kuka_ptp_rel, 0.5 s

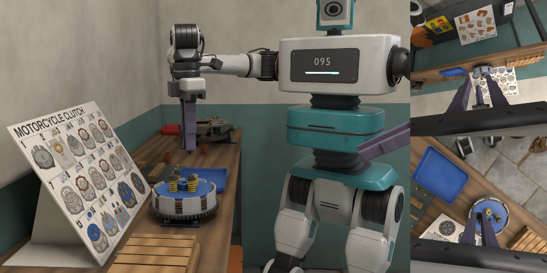R joints 93 29 -80 76 -89 102 -103, 539 -168 986, -1 0 -100, 48 88 -1, 13. L joints 4 47 16 121 101 -82 -40, 415 216 997, 33 -80 -50, 92 38 0, 40. Torso joints 340. Base. Camera 1229 463 1196, -75 -63 -20, -64 77 -2

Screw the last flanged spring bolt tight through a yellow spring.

R: PTP_REL {A1 -2.25, A2 -5.62, A3 -1.41, A4 -6.19, A5 -2.22, A6 -3.21, A7 -15.27}
R: GRIP(0.0)
L: PTP_REL {A1 0.27, A2 0.12, A3 -0.02, A4 -0.12, A5 0.16, A6 -0.09, A7 0.15}
SET_torso({t1 -1.8})
